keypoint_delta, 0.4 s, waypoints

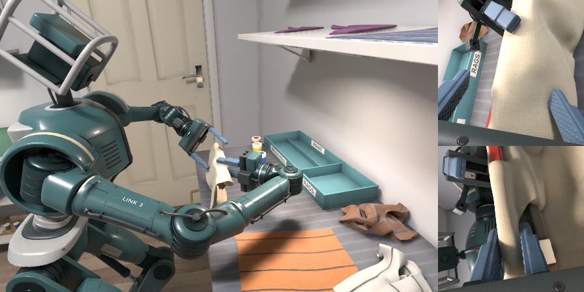R -19 374 742, -84 -1 54, 0 100 1, 22. L -40 373 824, 68 48 -56, -62 78 -9, 91. Base. Camera 498, -3 39 92, 100 7 0

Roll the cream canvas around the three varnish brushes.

R500500500500504500500495500 L489523495551471509499449500 B500500500
